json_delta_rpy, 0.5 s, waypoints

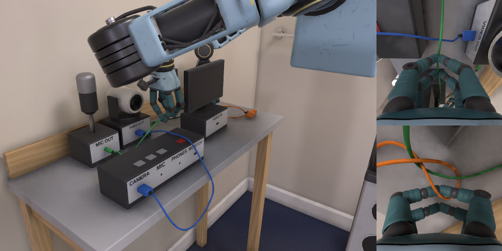R 519 -189 15, -5 3 -100, 71 71 -1, 0, tips 18 -4 108, 19 5 108, -19 5 108, -19 -4 107. L 450 91 100, 0 -8 -100, 100 -3 0, 0, tips 18 2 131, 19 -7 132, -19 -7 131, -19 5 132. Base. Camera -85 693 417, 56 -73 -40, -79 -61 0

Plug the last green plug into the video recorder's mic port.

{"right": {"position": {"x": 3.1, "y": -50.9, "z": 0.4}, "rotation": {"roll": -2.8, "pitch": -1.4, "yaw": -18.9}, "thumb": {"thumb_x": -0.3, "thumb_y": 11.5, "thumb_z": -10.8}, "index": {"index_x": 0.0, "index_y": -17.8, "index_z": -17.3}, "middle": {"middle_x": 0.0, "middle_y": -17.0, "middle_z": -17.1}, "ring": {"ring_x": 0.0, "ring_y": 17.0, "ring_z": -16.0}}, "left": {"position": {"x": -2.2, "y": 25.5, "z": 16.1}, "rotation": {"roll": -0.6, "pitch": 0.3, "yaw": 1.4}, "thumb": {"thumb_x": 0.0, "thumb_y": -28.0, "thumb_z": -19.0}, "index": {"index_x": 0.0, "index_y": 40.7, "index_z": -33.1}, "middle": {"middle_x": 0.0, "middle_y": 40.2, "middle_z": -32.9}, "ring": {"ring_x": 0.0, "ring_y": -40.5, "ring_z": -35.0}}, "base": {"forward": 0.0, "left": 0.2, "turn_left": 0.0}}
